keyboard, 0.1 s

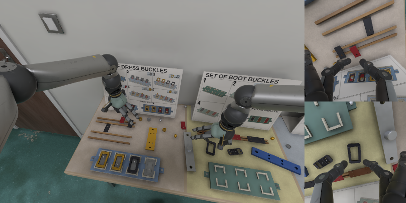R 296 652 312, -1 100 1, -93 -1 36, 38, tips 0 -29 145, 23 102 129, 0 27 147, -23 102 129. L -171 632 473, 0 100 1, -81 0 58, 20, tips 0 20 145, 23 -103 129, 0 -18 146, -23 -102 129. Base. Head -3 49. Camera 711, 0 75 66, 100 0 0

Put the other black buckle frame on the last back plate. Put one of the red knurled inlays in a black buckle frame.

L> d1 f1 q8
